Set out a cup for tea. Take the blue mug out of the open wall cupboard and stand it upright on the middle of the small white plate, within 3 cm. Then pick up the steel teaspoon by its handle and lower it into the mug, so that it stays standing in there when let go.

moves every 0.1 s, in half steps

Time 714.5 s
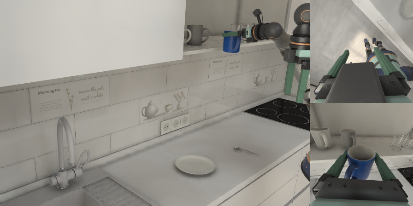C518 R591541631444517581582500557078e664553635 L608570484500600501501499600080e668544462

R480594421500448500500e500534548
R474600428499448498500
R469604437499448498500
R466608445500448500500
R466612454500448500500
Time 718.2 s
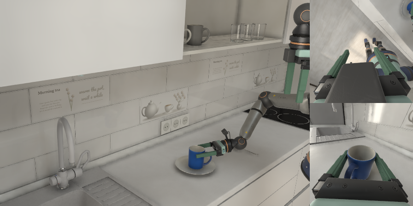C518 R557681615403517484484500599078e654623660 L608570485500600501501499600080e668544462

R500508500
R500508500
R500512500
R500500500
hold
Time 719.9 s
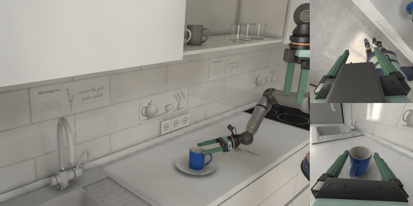C518 R567676618403523487488503599080e664619666 L608570485500600501501499600080e668544462

R586510555490520458500
R592526568488524453500
R597534575489526450500
R597536575489526452500
R599536569488526455500
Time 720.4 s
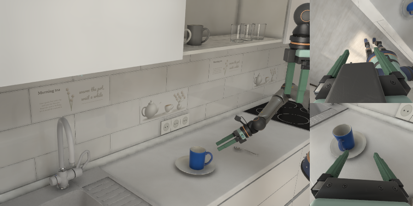C518 R592682636420560503514513598080e690613673 L608570485500600501501499600080e668544462

R606536564490526454500
R610534558491524456500
R613530552492526458500
R619528549494526459500
R623528543494526459500
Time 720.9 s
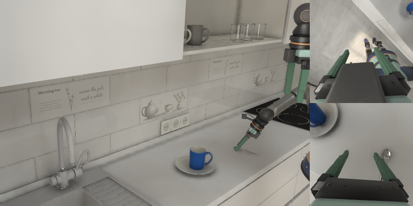C518 R623690651452587512542511590080e711611671 L608570485500600501501499600080e668544462

R615528536496524462500e551490486
R601530529496522467500e538494487
R576528523497518475500
R546522514500510485500
R522514505499504492500
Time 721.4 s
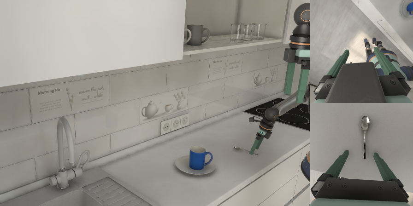C518 R646697657477596515558501581080e720608668 L608570485500600501501499600080e668544462

hold
hold
hold
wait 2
R497500499
hold
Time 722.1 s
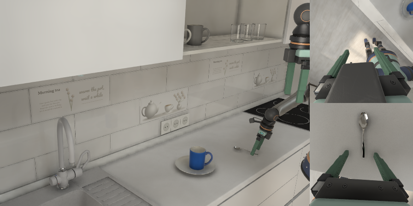C518 R648698658480597515559500581080e720608668 L608570485500600501501499600080e668544462

hold
hold
R501500502501496502500
R502498504503492501500
R502498505502486499500
R503500507500482500500
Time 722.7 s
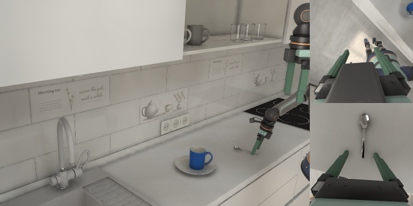C518 R648698658479597515556499583080e721607668 L608570485500600501501499600080e668544462

R503502507501484502500
R502502505501488502500
hold
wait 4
R502500499
hold
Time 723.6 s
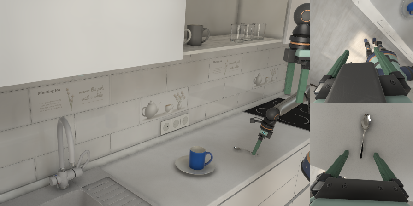C518 R648698659477596513546500589080e723606667 L608570485500600501501499600080e668544462

hold
hold
R500502500500500500460
R501506502499498498460
R501510502499498498460
R501512502500500500462e498510501
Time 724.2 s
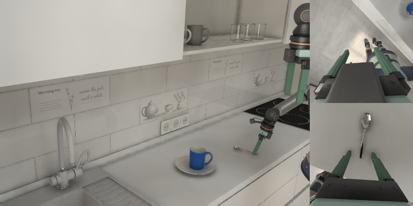C518 R648699659477597512546500589063e722606667 L608570485500600501501499600080e668544462

R501510502500500500500
R498510501
R500510500
R500510500
R500500500
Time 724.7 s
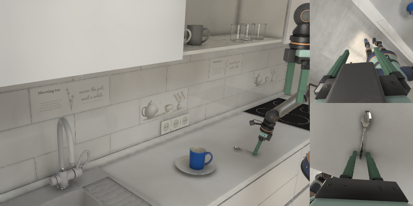C518 R648702660477597512545500589030e721607668 L608570485500600501501499600080e668544462

hold
hold
hold
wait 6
R500500500498500501470
hold
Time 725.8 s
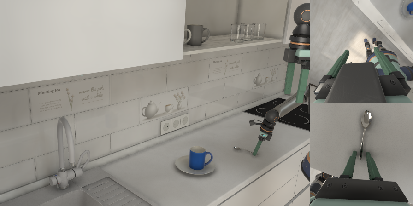C518 R648702660477597511545500589027e721607667 L608570485500600501501499600080e668544462

hold
hold
hold
hold
R500496500
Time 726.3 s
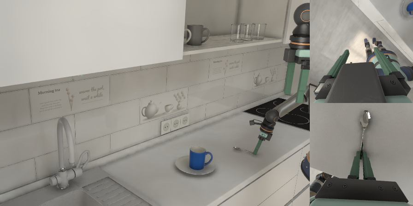C518 R648702660477597511545501589008e721607667 L608570485500600501501499600080e668544462

R500488500
R500480500
R500472500
R500470500
R500476500
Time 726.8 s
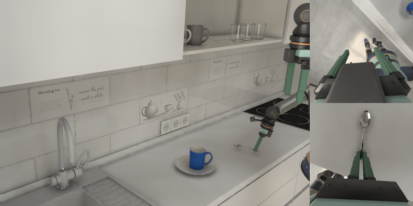C518 R648696660477597511545501589008e724605666 L608570485500600501501499600080e668544462

R500486500
R500494500
hold
hold
R490492492498504496500
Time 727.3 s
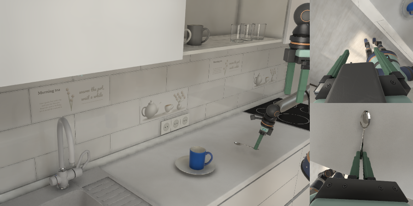C518 R648694659477597511546500589008e725605666 L608570485500600501501499600080e668544462

R477482482496512491500
R457468469490520483500
R443456456484528479500
R430450442480534476500
R425448437479534477500
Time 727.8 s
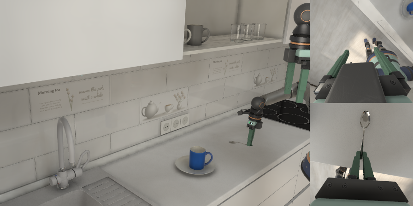C518 R634683648497600501566502575008e705609672 L608570485500600501501499600080e668544462

R423448436477536478500
R424450438475536478500
R420448435473534479500
R418450436472534482500e403494480 Le500500500
R416450439472536486500
